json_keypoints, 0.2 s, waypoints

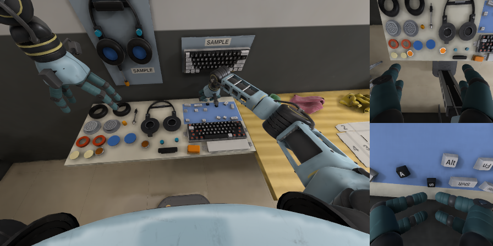R 666 -183 29, 35 5 -93, -13 99 0, 12, tips 18 -14 109, 19 14 109, -19 14 109, -19 -14 109. L 396 240 302, 0 0 -100, 0 -100 0, 112, tips 19 66 131, 19 -66 131, -19 -66 131, -19 66 131. Camera 126 -5 558, 57 -4 -82, -8 -100 0
{"right": {"points": [623.3, -189.1, 141.6, 667.5, -199.0, 29.4, 663.5, -167.7, 29.5], "thumb": [18.4, -13.9, 108.8], "index": [18.6, 13.9, 109.0], "middle": [-18.6, 14.3, 108.7], "ring": [-18.6, -14.3, 108.7]}, "left": {"points": [395.9, 240.0, 422.1, 395.8, 174.1, 302.1, 395.6, 305.8, 302.1], "thumb": [18.6, 66.1, 131.0], "index": [18.6, -66.1, 131.0], "middle": [-18.6, -66.1, 131.0], "ring": [-18.6, 66.1, 131.0]}}

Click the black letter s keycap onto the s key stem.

{"right": {"points": [623.7, -189.1, 139.1, 668.3, -199.2, 27.1, 664.4, -167.8, 27.1], "thumb": [18.4, -13.9, 108.7], "index": [18.6, 13.9, 108.9], "middle": [-18.6, 14.4, 108.6], "ring": [-18.6, -14.4, 108.6]}, "left": {"points": [396.1, 239.9, 421.8, 396.0, 174.0, 301.8, 395.9, 305.7, 301.9]}}
